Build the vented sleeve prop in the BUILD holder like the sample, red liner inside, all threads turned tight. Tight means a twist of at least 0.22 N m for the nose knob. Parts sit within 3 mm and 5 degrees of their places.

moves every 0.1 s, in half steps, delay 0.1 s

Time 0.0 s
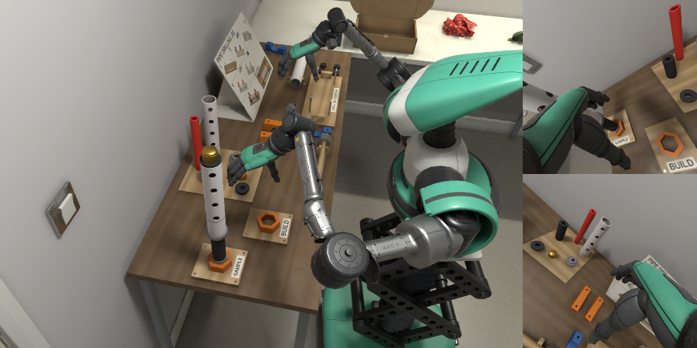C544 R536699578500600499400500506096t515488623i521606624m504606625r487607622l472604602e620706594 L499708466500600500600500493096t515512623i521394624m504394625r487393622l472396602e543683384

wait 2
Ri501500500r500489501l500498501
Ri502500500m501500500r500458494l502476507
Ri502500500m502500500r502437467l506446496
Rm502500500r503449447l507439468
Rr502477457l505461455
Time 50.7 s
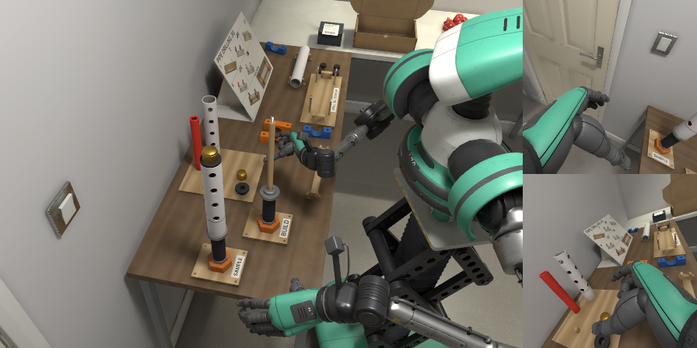C544 R512726517417550522520490597055t515499625i516594626m506544574r490540566l479539560e596721547 L508691369467571562588500547096t515512623i521394624m504394625r487393622l472396602e626675329

R476502510495502504500e509510485
R451506523488504507500e518522464
R421512544481510512500e518534438
R404516562478514514500e504536420
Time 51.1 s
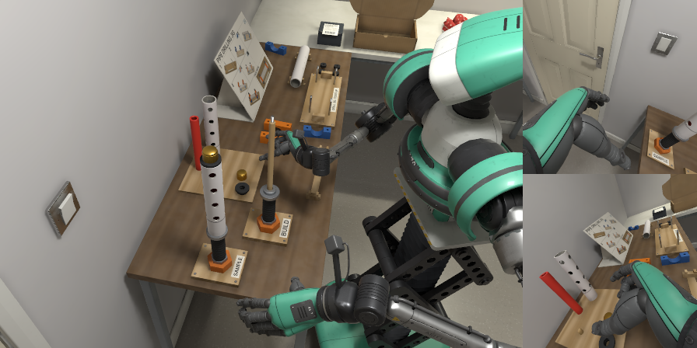C544 R507726519416549522522494597055t515499625i516594626m506544574r490540566l479539560e597723544 L508691369467571562588500547096t515512623i521394624m504394625r487393622l472396602e626675329

R397518580480520515500e475522435
R401516589486526512500e444502460
R407510583496530510500e419488473
R412502563504532505500
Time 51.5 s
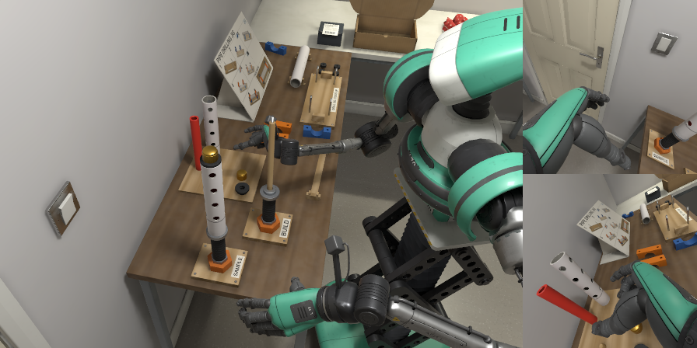C544 R487729534414544527534510593055t515499625i516594626m506543574r490540566l479539560e593728532 L508691369467571562588500547096t515512623i521394624m504394625r487393622l472396602e626675329

R413492519512532502500
R416480477517528499500
R431478449516520497500
R451480449513514499500
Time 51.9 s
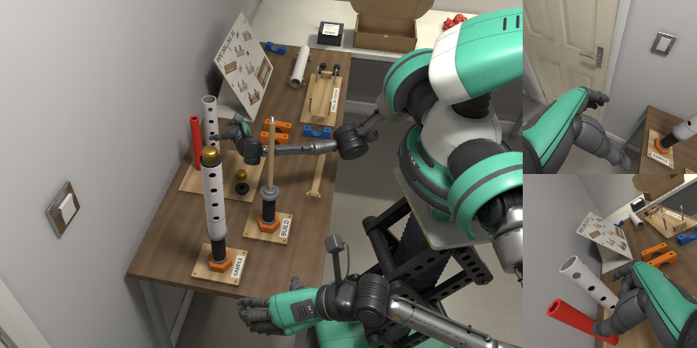C544 R470728540421540547553505584055t515499625i516594626m506544574r490540566l479539560e572722522 L508691369467571562588500547096t515512623i521394624m504394625r487393622l472396602e626675329

R474488470
R492494490
hold
hold
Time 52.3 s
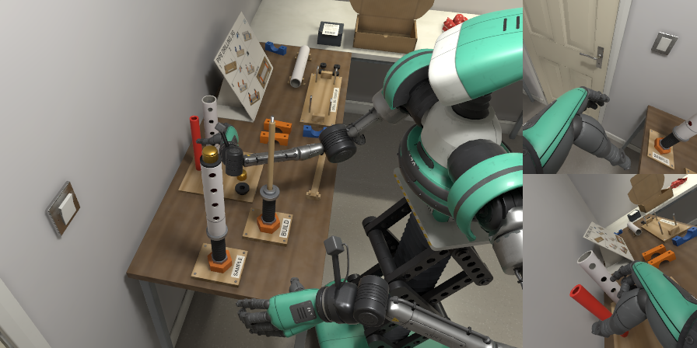C544 R463726534425537555559500581055t515499625i516594626m506544574r490540566l479539560e563717514 L508691369467571562588500547096t515512623i521394624m504394625r487393622l472396602e626675329

hold
hold
hold
R500502500
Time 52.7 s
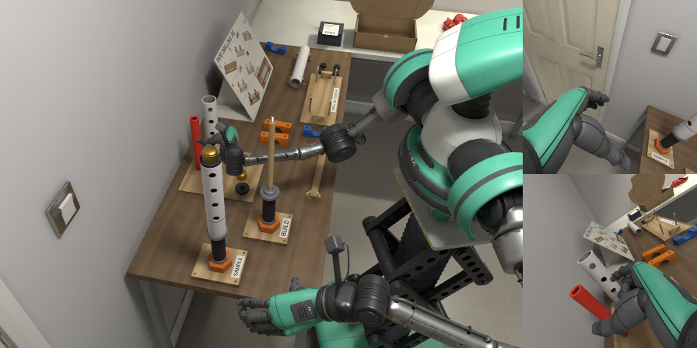C544 R463726534425537554559500581055t515499625i516594626m506544574r490540566l479539560e563717514 L508691369467571562588500547096t515512623i521394624m504394625r487393622l472396602e626675329

hold
R500500500
hold
hold
R495502504t500505500i499496500
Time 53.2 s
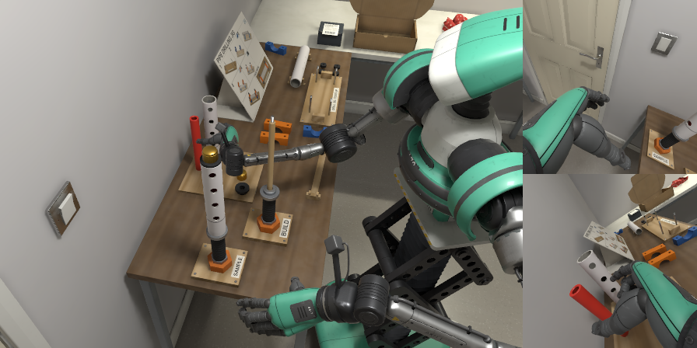C544 R463726534425537554558500581055t515499625i516594626m506544574r490540566l479539560e563717514 L508691369467571562588500547096t515512623i521394624m504394625r487393622l472396602e626675329

R490506508t500511500i499491500
R488508512t500511500i500490500
R487506510t500511500i500491500
R487506510t500508500i500491500
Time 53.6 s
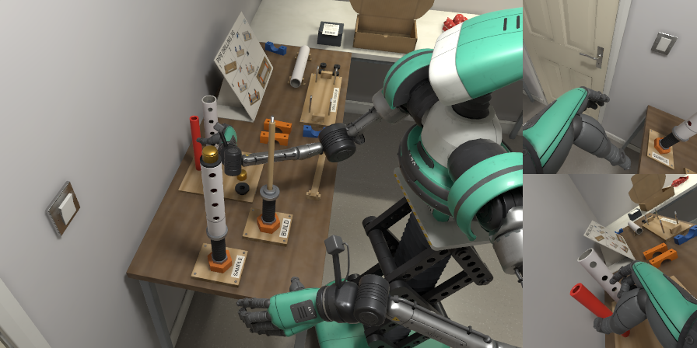C544 R462727535425537554559500581042t515508625i515586626m506544574r490540566l479539560e562716514 L508691369467571562588500547096t515512623i521394624m504394625r487393622l472396602e626675329

R487506510t500504500i500497500l500500499
R487508510t500499500l500501500
R487506510t500498500i500498500
R489506509499500498500t500508499i501488498m500500499r500501499l500500499
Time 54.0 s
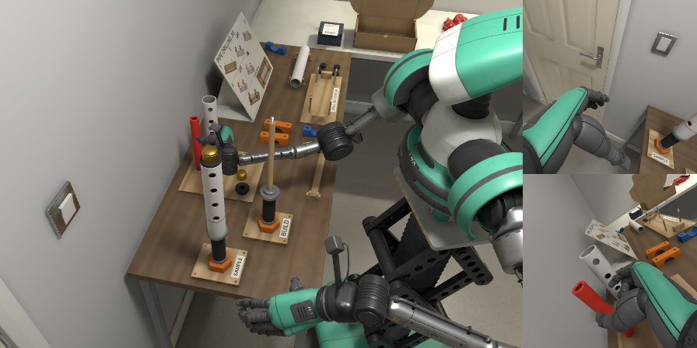C544 R459728537425537554559500581033t515514625i515580626m506544574r490540566l479539559e560714513 L508691369467571562588500547096t515512623i521394624m504394625r487393622l472396602e626675329

R489506511t500501500i500497500m500500501r500501500l500499500
R487506510t500506499i500496499m499500500
R487506510t500498500i500505500m500500501r500500501l500500501
R487506510t500499500i500503500
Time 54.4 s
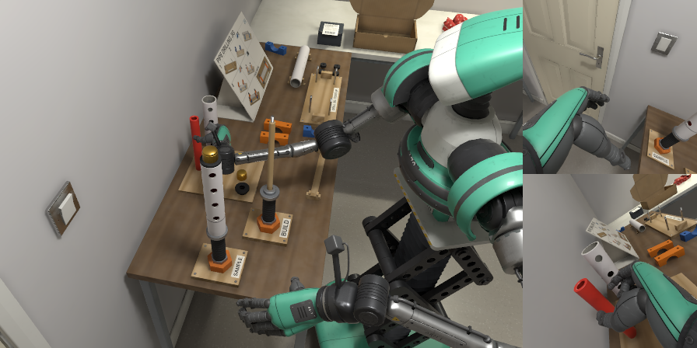C544 R456730539425538554559500581027t515517624i515574625m506543574r490541566l479539559e558712513 L508691369467571562588500547096t515512623i521394624m504394625r487393622l472396602e626675329

R487506510
R487506510
R489506509
R487506510
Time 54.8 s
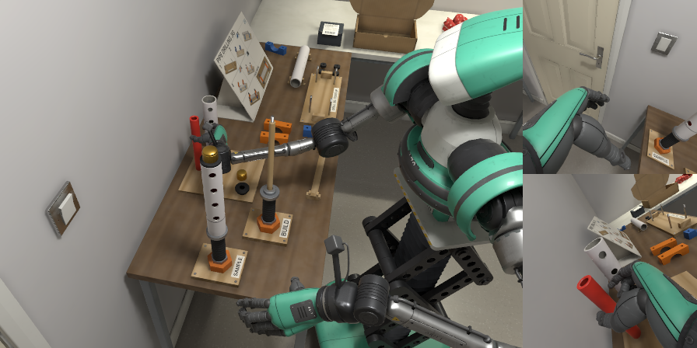C544 R454731541425538554559500581029t515517624i515577625m506543575r490540566l478539560e555710512 L508691369467571562588500547096t515512623i521394624m504394625r487393622l472396602e626675329

R488504507
R493504505
hold
hold
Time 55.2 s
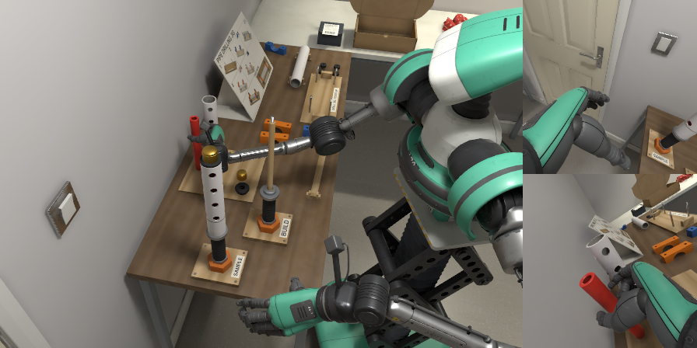C544 R451732543425538554559500581029t515517624i515577625m506543575r490540566l478539560e553708512 L508691369467571562588500547096t515512623i521394624m504394625r487393622l472396602e626675329

hold
R500498500t500505500i500495500
hold
Rt500505500i500495500
Rt500504500i500495500
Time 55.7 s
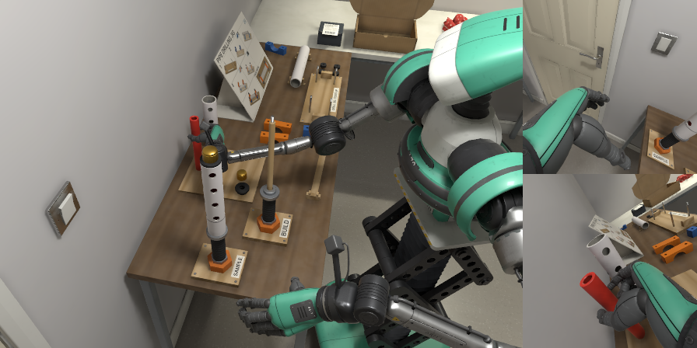C544 R451732543425538554559500581023t515520624i515573625m506543575r490540566l478539560e553708512 L508691369467571562588500547096t515512623i521394624m504394625r487393622l472396602e626675329

Rt500504500i500495500
Rt500504500i500495500
Rt500504500i500495500
Rt500504500i500495500
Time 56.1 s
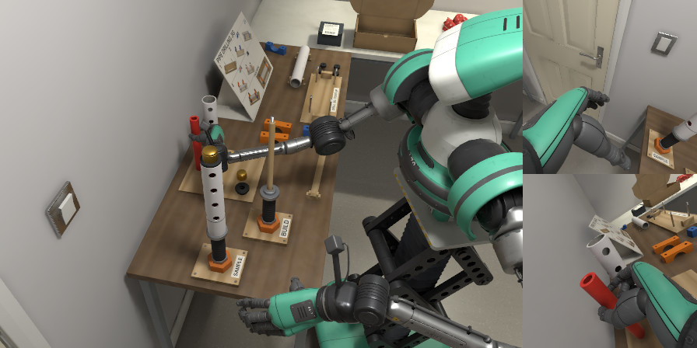C544 R451732543425538554559500581016t515525624i515568626m506543575r490540566l478539560e553708512 L508691369467571562588500547096t515512623i521394624m504394625r487393622l472396602e626675329

Rt500503499i500497499
Rt501511497i501489497m500500497r500500498l500500498
Rt501519495i502482494r500500497l501500497
Rt502521494i503480493m500500497
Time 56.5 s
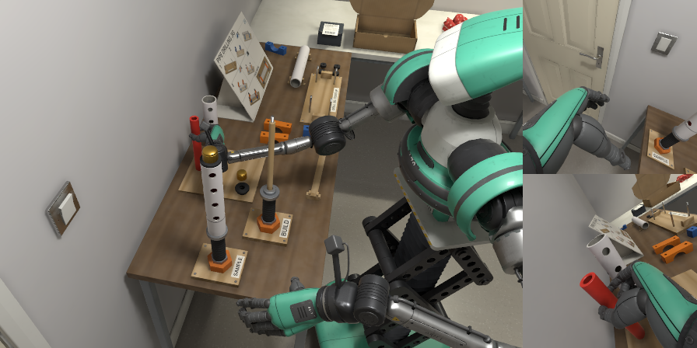C544 R451732543425538554559500581014t515526624i515566625m506544573r490541565l478539559e553708512 L508691369467571562588500547096t515512623i521394624m504394625r487393622l472396602e626675329

Rt502521494i504479493m500500497r500500497l501501497
R500496500m500500497r500500497
R500476500t502521493i503480493m500500497l501500498
R502458499501498502500m500500497r500500497l500500498
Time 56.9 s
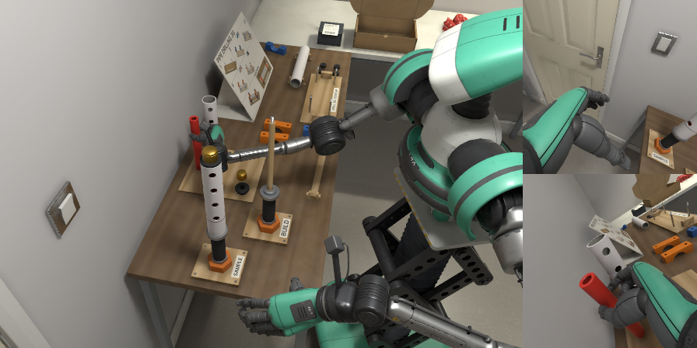C544 R451732542425538554559500581013t515527624i517565625m506544569r490540561l479540555e553708512 L508691369467571562588500547096t515512623i521394624m504394625r487393622l472396602e626675329

R505452496506490504500
R509456490512478508500m500500497r499500497l500500498
R516444476517460510500
R523424462521446509500m500500497r500501498l500501498
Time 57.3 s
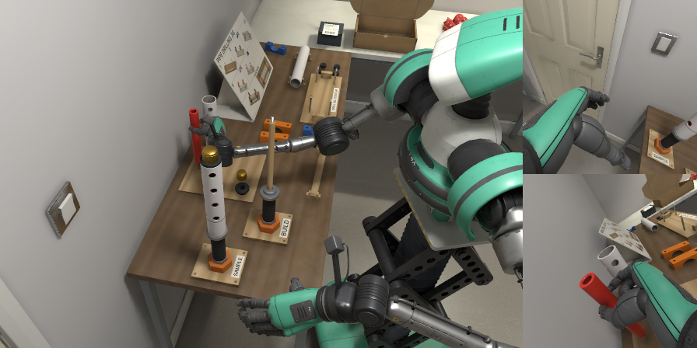C544 R452722541418533548550497587013t515527624i516565625m507544566r490540558l479540553e557712516 L508691369468571562588500547096t515512623i521394624m504394625r487393622l472396602e626675329

R531406450519438505500
R535392444518436501500
R539384443515436500500m500501499r499501499l500501499e553500586
R539382443514440496500e537484584
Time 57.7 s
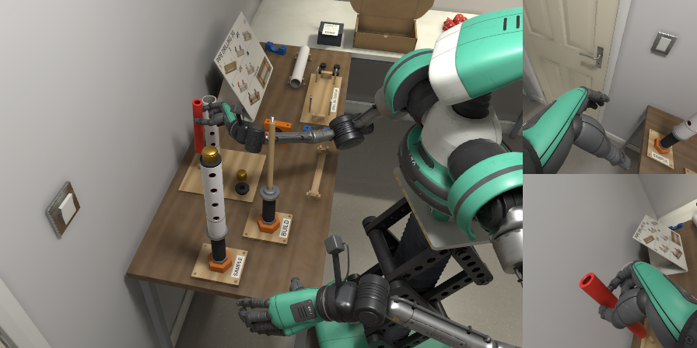C544 R458703529405527513510486599013t515527624i516565625m507544564r490541557l479541552e572720531 L508691369467571562588500547096t515512623i521394624m504394625r487393622l472396602e626675329

R540382446511442495500e524472577
R540380451508444494500r500502499e512464569
R543380452508444492500e500454567
R545380453508446492500e490446563
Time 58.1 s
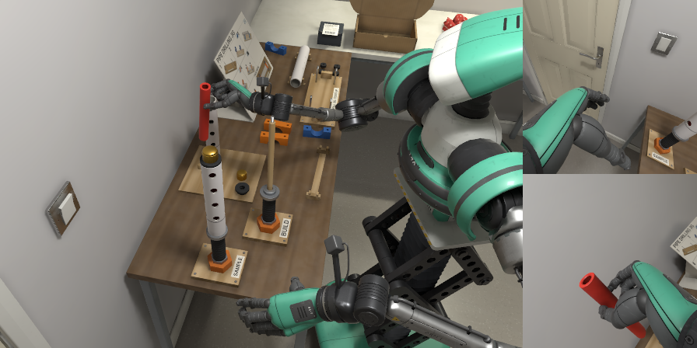C544 R466680517408531477470480593013t515527624i516565625m507545563r490543556l478542551e578715546 L508691369467571562588500547096t515512623i521394624m504394625r487393622l472396602e626675329

R546380455507446491500e483438557
R548380458504446490500e474434548
R552380459502446488500e469430539
R554382458501446487500
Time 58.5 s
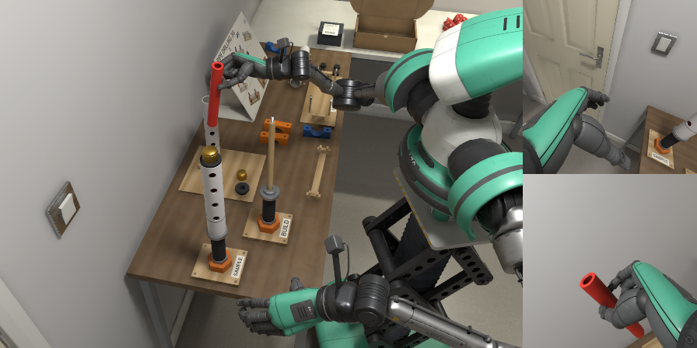C544 R476657506425538447436479574013t515527624i516565625m507545563r490543556l478542551e574703558 L508691369467571562588500547096t515512623i521394624m504394625r487393622l472396602e626675329

R556382457499444487500
R559386456496442486500
R565394453494440485500
R568400450494438485500
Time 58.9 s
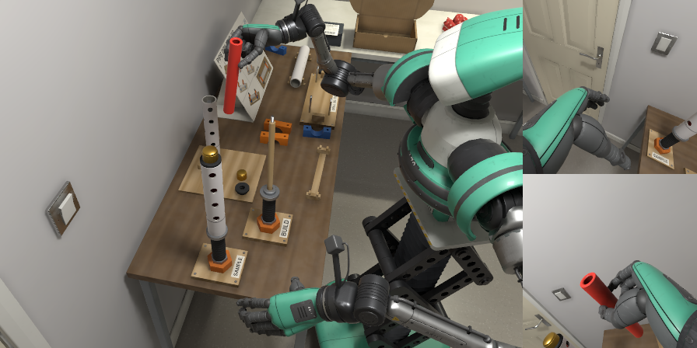C544 R490635496454544423411486544013t515527624i516565625m507545563r490543556l478542551e566690561 L508691369467571562588500547096t515512623i521394624m504394625r487393622l472396602e626675329

R572416444489436485500
R573434437487436484500
R562458441488446486500
R548476454490460491500
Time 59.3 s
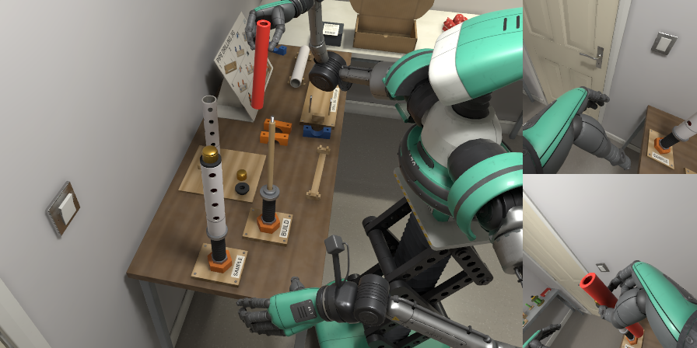C544 R506620484496541409400497503013t515527624i516565625m507545563r490543556l478542551e555680556 L508691369467571562588500547096t515512623i521394624m504394625r487393622l472396602e626675329

R526490474491478495500
hold
hold
R501498502
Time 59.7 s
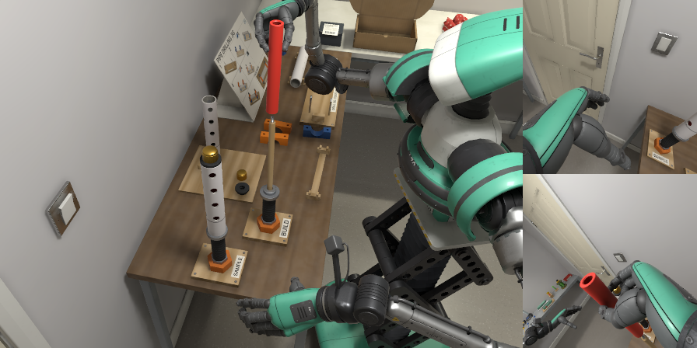C544 R511618479509537408401500490013t515527624i516565625m507545563r490543556l478542551e552680551 L508691369467571562588500547096t515512623i521394624m504394625r487393622l472396602e626675329

R500500500
R499512498503500497500
R498528496505500496500
R499542498505500496500
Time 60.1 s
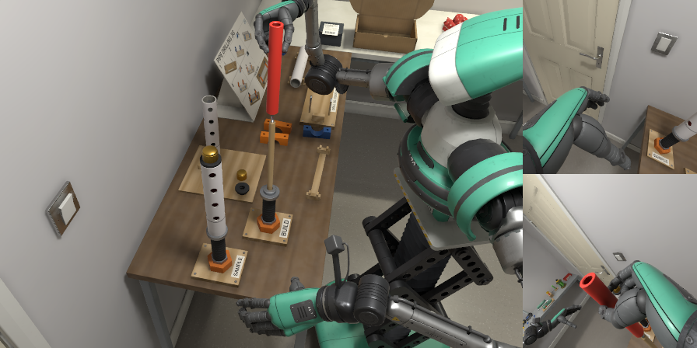C544 R511620479510538408401501490013t515527624i516565625m507545563r490543556l478542551e552680551 L508691369467571562588500547096t515512623i521394624m504394625r487393622l472396602e626675329

R500552500
R500566500t503521494
R502580499
R502594499
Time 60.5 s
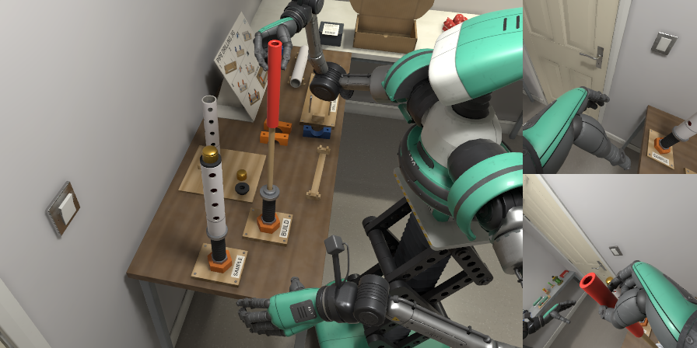C544 R511632478510539409401502490013t515527624i516565625m507545563r490543556l478542551e556687553 L508691369467571562588500547096t515512623i521394624m504394625r487393622l472396602e626675329

R502604499
R500612500502498499500
R500612500
R500612500e576570484
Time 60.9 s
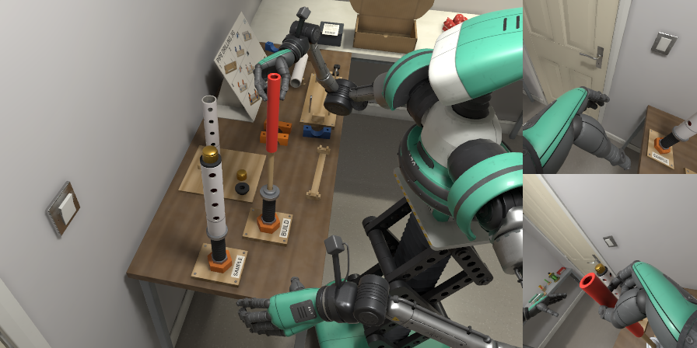C544 R511653478511539409401502489013t515527624i516565625m507545563r490543556l478542551e569702554 L508691369467571562588500547096t515512623i521394624m504394625r487393622l472396602e626675329

R502612499
R501608497
R501600497
R500578500
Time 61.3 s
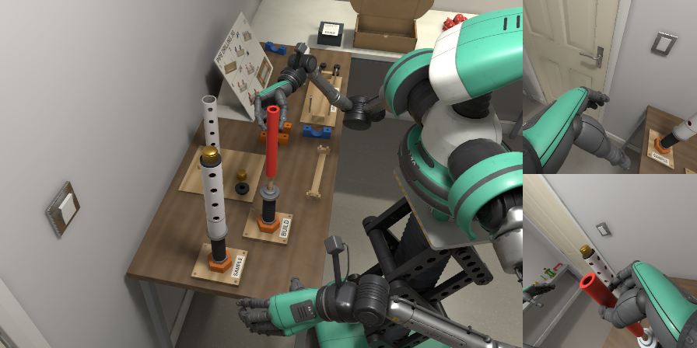C544 R511675478511539409401502489013t515527624i516565625m507545563r490543556l478542551e584715550 L508691369467571562588500547096t515512623i521394624m504394625r487393622l472396602e626675329

R501558502
R500540500
R500532500
R500518500
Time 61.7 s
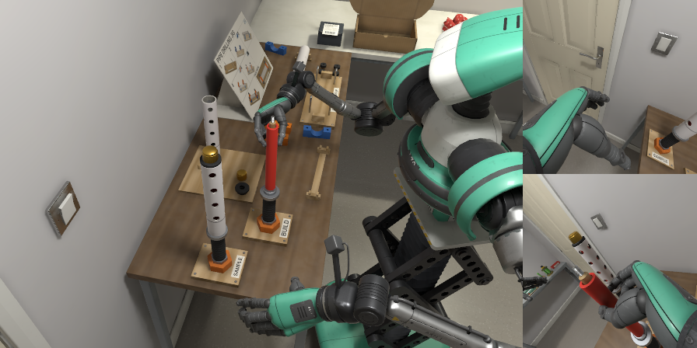C544 R511687478511539409401502489013t515527624i516565625m507545563r490543556l478542551e593720548 L508691369467571562588500547096t515512623i521394624m504394625r487393622l472396602e626675329

hold
R500504500502500499500
hold
Rt501518495i501484495
Rt500507499i500494499
Rt500499500i500501500
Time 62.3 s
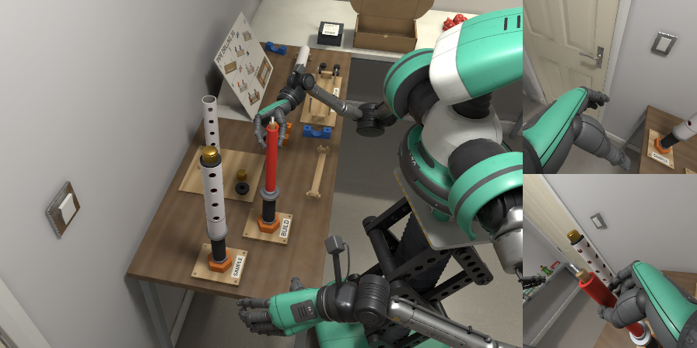C544 R511688478510539409401502490014t517526624i516565625m507545563r490543556l478542551e595720548 L508691369467571562588500547096t515512623i521394624m504394625r487393622l472396602e626675329

Rt500499500
Rt500498500i501502500
Rt499498500i500502500
Rt499495500i500505500m500500501r500499501l500500501
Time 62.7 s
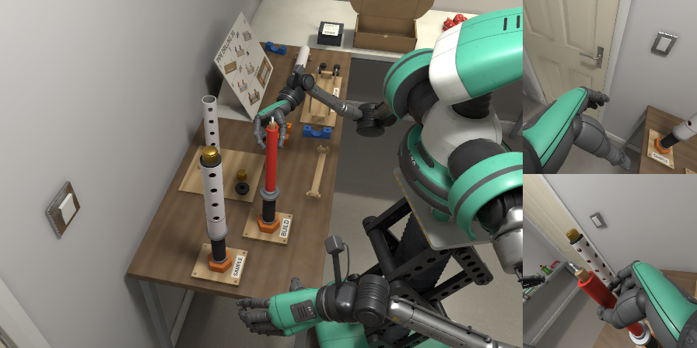C544 R511689478511540409401502490017t517524624i517567625m507545563r490543556l478542551e595720548 L508691369467571562588500547096t515512623i521394624m504394625r487393622l472396602e626675329

Rt499490500i499511500m500499505r500498504l500499504
Rt499486500i499515500m500498507r500499503l500499503
Rt499488500i499514500m500499507r500498506l501498505
Rm500500506r500499504l500500503
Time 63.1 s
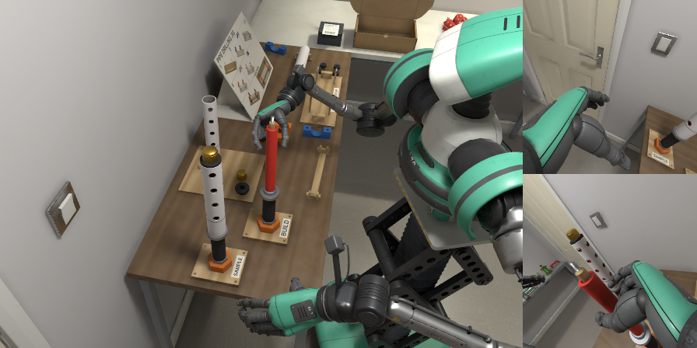C544 R511688478511540409401502490034t516512625i516580625m507543569r490542559l478540554e595720548 L508691369467571562588500547096t515512623i521394624m504394625r487393622l472396602e626675329

Rr500500504l500500503
Rr500500502l500500502
Rm500500501r500500502
Rr500500502l501500501
Rr500500502l501500501
hold
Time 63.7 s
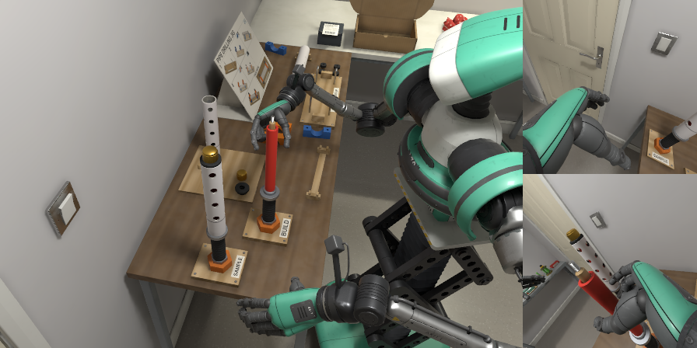C544 R511688478511540409401502490042t515507625i515586625m507543574r490541565l479540559e595720548 L508691369467571562588500547096t515512623i521394624m504394625r487393622l472396602e626675329

R501498502r500499501
R500498504l500499501
R498490520
R495482541
R495476554498502501500
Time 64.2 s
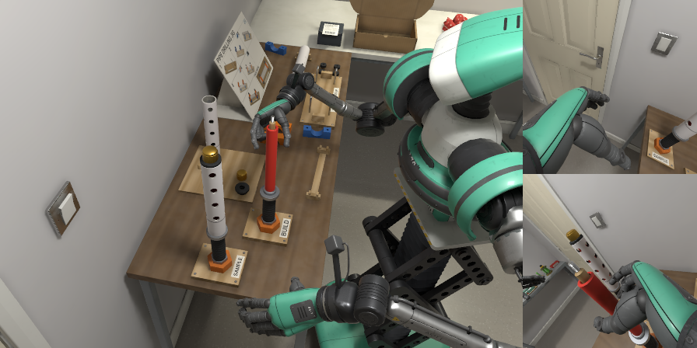C544 R511688480511540409401502490042t515507625i515586625m507543574r490540566l479539560e595720548 L508691369467571562588500547096t515512623i521394624m504394625r487393622l472396602e626675329

R493480561498508501500
R488500570498522501500
R482524581496538500500
R474548593494546500500
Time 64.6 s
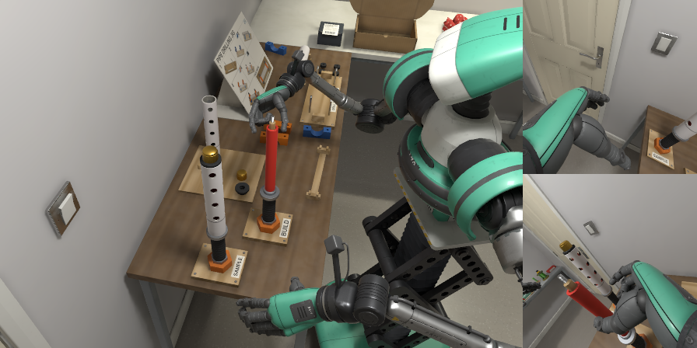C544 R509685492504539408400502496042t515507625i515586625m507543574r490540566l478539560e597719551 L508691369467571562588500547096t515512623i521394624m504394625r487393622l472396602e626675329

R469562602494548502500
R464570606494548502500
R463572604496546502500
R462574605496544502500e530522457
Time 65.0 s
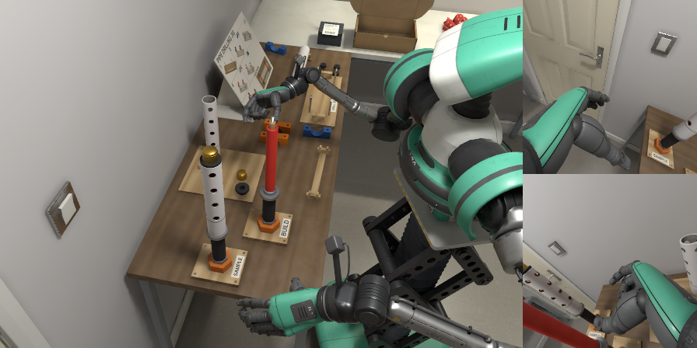C544 R502696512474535410404501529042t515507625i515586625m507543574r490540566l478539560e610723545 L508691369467571562588500547096t515512623i521394624m504394625r487393622l472396602e626675329

R461574603497546503500
R460574601495546504500
R460572601497548503500
R457572600497550503500
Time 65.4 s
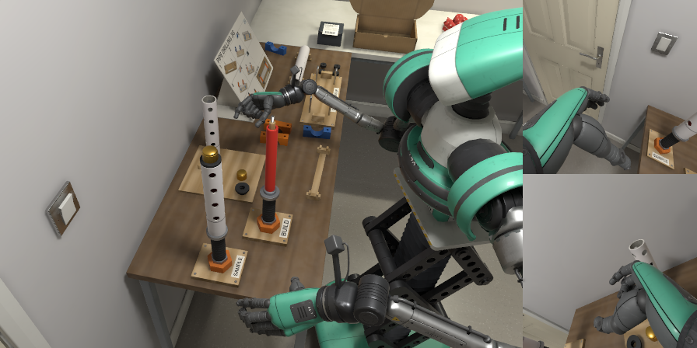C544 R493710534447532422417501556042t515507625i515586625m507543574r490540566l478539560e615727537 L508691369467571562588500547096t515512623i521394624m504394625r487393622l472396602e626675329

R457572598498550505500e486510471
R456570597498548505500e480506483
R458566591498546505500e471504488
R464554574497538503500e466506486
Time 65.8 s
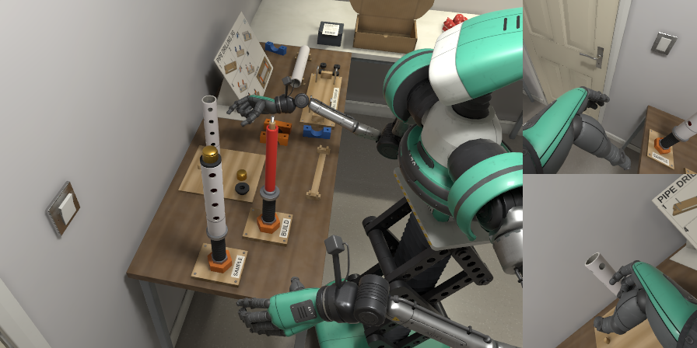C544 R484724555423528443440500580042t515507625i515586625m507543574r490540566l478539560e612729532 L508691369467571562588500547096t515512623i521394624m504394625r487393622l472396602e626675329

R472538553499530503500e470504486
R484520528e480504489
Re490502491
R498500501500502500500
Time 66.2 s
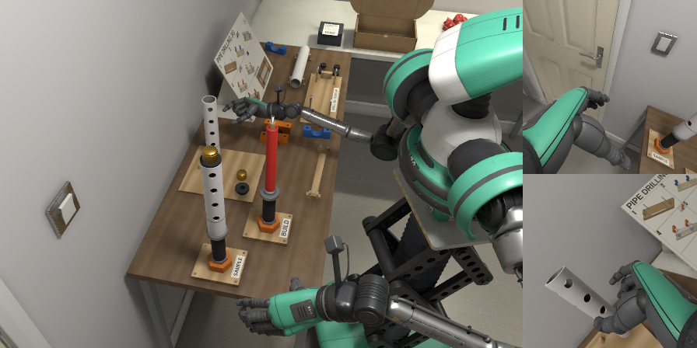C544 R478733567412526459458500591042t515507625i515586625m507543574r490540566l478539560e607730530 L508691369467571562588500547096t515512623i521394624m504394625r487393622l472396602e626675329

hold
hold
R481506491
R462512481501500502500
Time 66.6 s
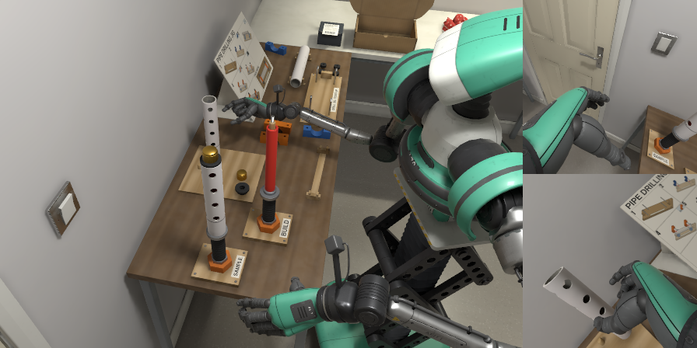C544 R477733568412526460459500591042t515507625i515586625m507543574r490540566l478539560e606730529 L508691369467571562588500547096t515512623i521394624m504394625r487393622l472396602e626675329

R448516474
R445516473500502500500
R451514477
R462510481
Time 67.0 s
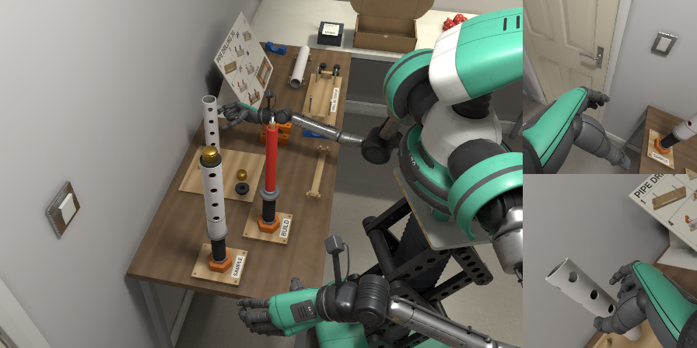C544 R468736563412525460459500591042t515507625i515586625m507543574r490540566l478539560e598730526 L508691369467571562588500547096t515512623i521394624m504394625r487393622l472396602e626675329

R479506491
R492500497
R500500500
hold
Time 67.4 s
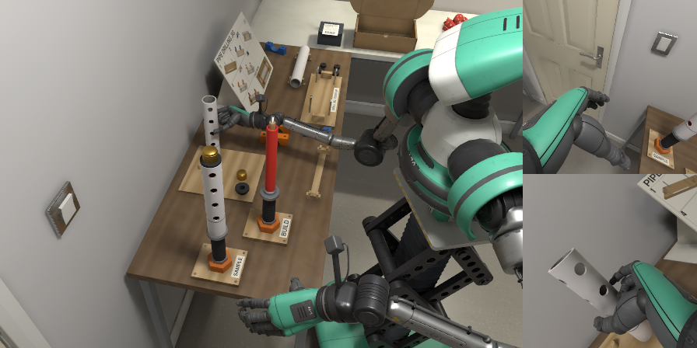C544 R463737561412526461459500591042t515507625i515586625m507543574r490540566l478539560e593730524 L508691369467571562588500547096t515512623i521394624m504394625r487393622l472396602e626675329

Rt500502500i500497500
R501500502t500504500i500495500
Ri500495500
Rt500504500i500495500
Rt500503500i500495500
Rt500503500i500495500
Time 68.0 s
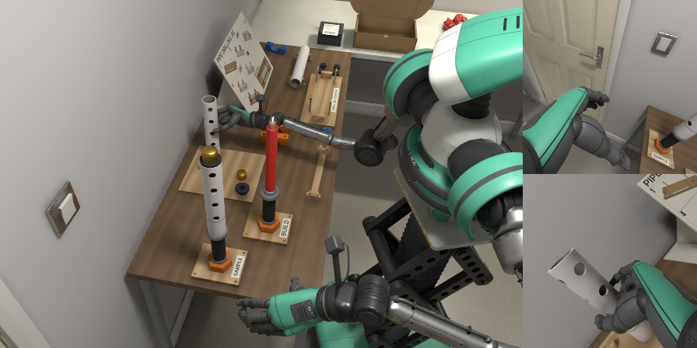C544 R463737561412526461459500591036t515511625i515581625m507543574r490540566l478539560e593730524 L508691369467571562588500547096t515512623i521394624m504394625r487393622l472396602e626675329

Rt500503500i500495500
Rt500504500i500495500
Rt500504500i500495500
hold
